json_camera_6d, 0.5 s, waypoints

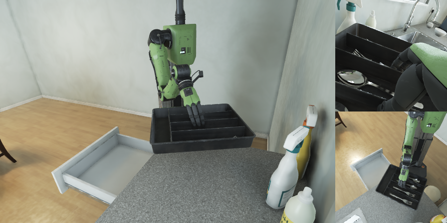R 136 29 772, 33 90 30, -3 32 -95, 66, tips 14 6 125, 20 86 125, 3 87 125, -13 89 122. Camera 1471, -6 -90 -43
{"arm": {"position": [0.136, 0.029, 0.772], "rotation": [0.945, -0.301, -0.132, -0.029, 0.324, -0.946], "gripper": 0.066, "thumb": [0.014, 0.006, 0.125], "index": [0.020, 0.086, 0.125], "middle": [0.003, 0.087, 0.125], "ring": [-0.013, 0.089, 0.122]}}

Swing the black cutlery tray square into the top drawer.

{"arm": {"position": [0.004, 0.062, 0.896], "rotation": [0.908, -0.181, -0.378, -0.314, 0.305, -0.899], "gripper": 0.051, "thumb": [0.017, 0.052, 0.114], "index": [0.020, 0.061, 0.122], "middle": [0.004, 0.073, 0.123], "ring": [-0.012, 0.082, 0.122]}}
